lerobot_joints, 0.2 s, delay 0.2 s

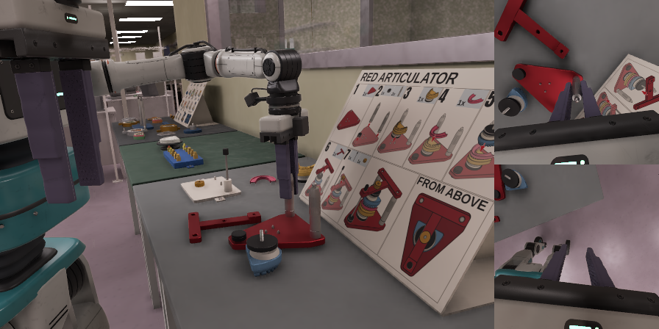R joints -27 122 50 120 124 -91 52, 344 -275 1139, 0 0 -100, -3 -100 0, 43. L joints 96 25 -98 75 95 -86 -158, 553 145 978, 2 0 -100, 46 89 1, 20. Torso joints 405. Base. Camera 557 -610 1238, -11 96 -25, 99 10 -7
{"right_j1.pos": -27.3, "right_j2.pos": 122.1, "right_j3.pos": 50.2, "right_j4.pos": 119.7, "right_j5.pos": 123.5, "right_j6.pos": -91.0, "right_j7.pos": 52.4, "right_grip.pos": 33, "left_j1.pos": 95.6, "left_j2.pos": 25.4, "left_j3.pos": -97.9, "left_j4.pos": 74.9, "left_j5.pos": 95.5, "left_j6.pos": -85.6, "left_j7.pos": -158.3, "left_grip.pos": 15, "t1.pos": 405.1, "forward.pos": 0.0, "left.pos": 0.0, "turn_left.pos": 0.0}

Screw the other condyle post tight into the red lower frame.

{"right_j1.pos": -27.2, "right_j2.pos": 122.1, "right_j3.pos": 50.2, "right_j4.pos": 119.6, "right_j5.pos": 123.5, "right_j6.pos": -91.1, "right_j7.pos": 52.3, "right_grip.pos": 33, "left_j1.pos": 95.4, "left_j2.pos": 25.4, "left_j3.pos": -97.7, "left_j4.pos": 74.2, "left_j5.pos": 96.0, "left_j6.pos": -86.0, "left_j7.pos": -158.9, "left_grip.pos": 24, "t1.pos": 405.0, "forward.pos": -0.1, "left.pos": 0.0, "turn_left.pos": 0.0}
